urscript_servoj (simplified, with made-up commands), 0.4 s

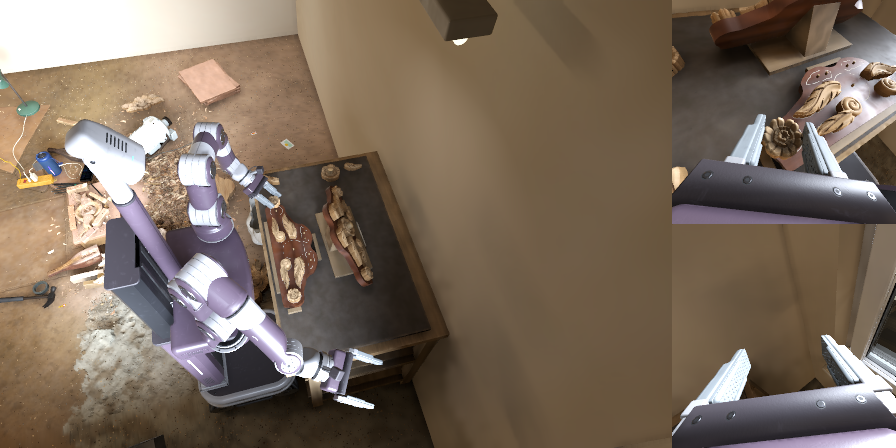R joints 48 -18 35 116 -51 -27 -135, 412 -465 1197, 82 -39 -41, -47 -87 -11, 94. L joints 74 13 74 79 -120 -57 -164, 281 368 892, 62 -47 -63, -60 -80 0, 48. Torso joints 734. Base. Camera 252 -675 2302, 15 52 -84, 97 -25 1
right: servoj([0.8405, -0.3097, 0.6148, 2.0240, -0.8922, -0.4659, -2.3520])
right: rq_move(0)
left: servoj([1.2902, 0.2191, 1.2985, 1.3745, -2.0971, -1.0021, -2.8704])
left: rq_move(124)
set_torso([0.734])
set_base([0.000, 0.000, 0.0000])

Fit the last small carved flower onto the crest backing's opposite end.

right: servoj([0.8408, -0.3093, 0.6122, 2.0254, -0.8968, -0.4660, -2.3484])
left: servoj([1.2914, 0.1037, 1.3766, 1.4829, -1.9510, -0.9521, -2.9223])
left: rq_move(151)
